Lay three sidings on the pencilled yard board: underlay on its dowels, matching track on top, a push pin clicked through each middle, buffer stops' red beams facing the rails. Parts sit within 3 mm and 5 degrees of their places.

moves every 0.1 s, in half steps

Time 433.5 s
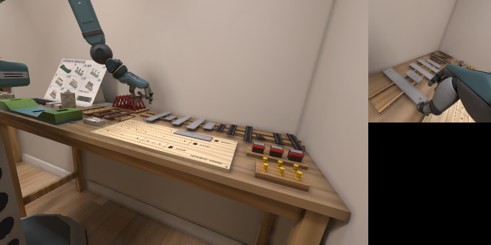C516 R457533438512591539598494482031t515515624i515579625m506543574e385409408

B548499477
B541499480
R499500498 B535499483
R498500501 B529499485
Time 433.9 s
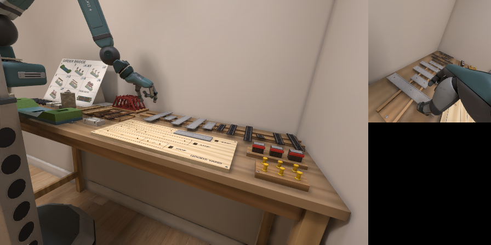C516 R460533448515591538597494476031t515515624i515579625m506543574e386409423

B523499490
B516499493
B508499496
hold
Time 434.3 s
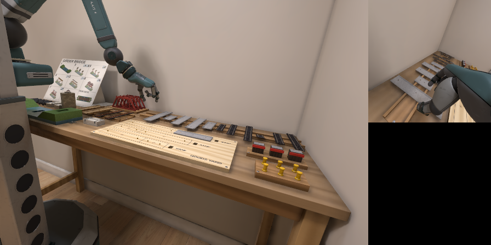C516 R461533453515591538596494474031t515515624i515579625m506543574e387409429

hold
hold
hold
hold
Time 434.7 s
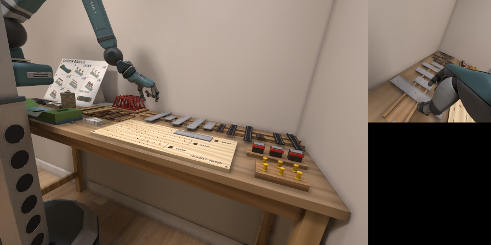C516 R461533453515591538596494474031t515515624i515579625m506543574e387409429

hold
hold
hold
R512514496505506502500 B500500500
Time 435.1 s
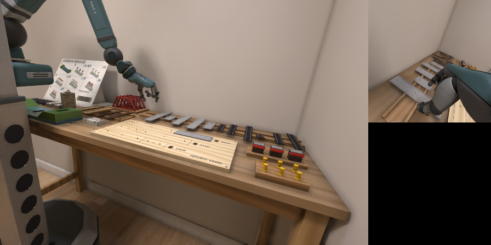C516 R461533452516591538596494474031t515515624i515579625m506543574e387409429

R523526492510514502500
R528534490513516502500
R528530490512516501500
R524526490512514501500
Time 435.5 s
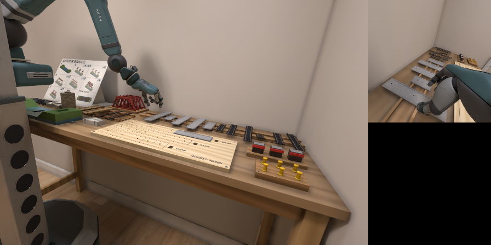C516 R467539451519588544593499463031t515515624i515579625m506543574e393414429

R520522492509512500500
R511514494
hold
hold
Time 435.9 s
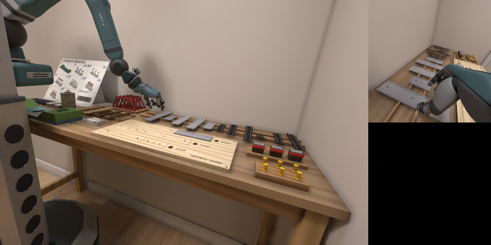C516 R469541450520586546591500460031t515515624i515579625m506543574e396417429

hold
hold
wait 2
R506512520504500498500
R511524537508498494500
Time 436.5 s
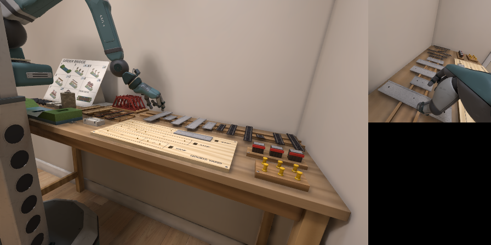C516 R470543452521585547592500460031t515515624i515579625m506543574e397418429

R511530542508498494500
R509526534506498495500
R503526523
R501530515504500498500
